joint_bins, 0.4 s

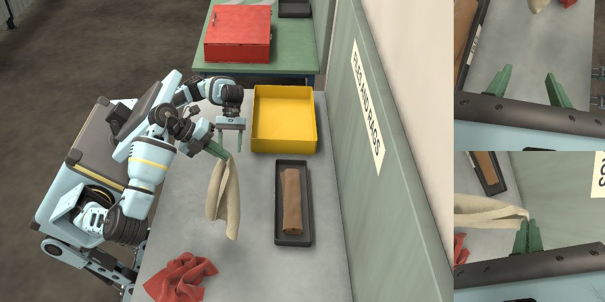R joints 164 38 -71 94 81 -102 -37, 531 -211 427, 79 0 -61, 61 0 79, 2. L joints 131 45 -70 100 120 -78 -29, 511 110 176, 0 -65 -76, -100 -1 1, 59. Torso joints 296. Base. Camera 655 -1167 1276, -9 75 -65, 99 10 -3

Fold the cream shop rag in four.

128 128 128 128 128 128 128 0 128 128 128 128 128 128 128 137 128 128 128 128
